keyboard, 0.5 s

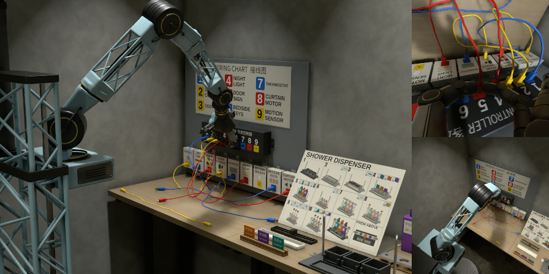R 85 469 2332, 10 85 51, -64 -34 69, 8, tips 0 -18 157, 30 126 156, 0 14 160, -30 126 155. Base. Camera 700, 0 18 98, 100 0 0

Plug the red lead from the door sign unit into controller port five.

> d2 f1 w1 x8
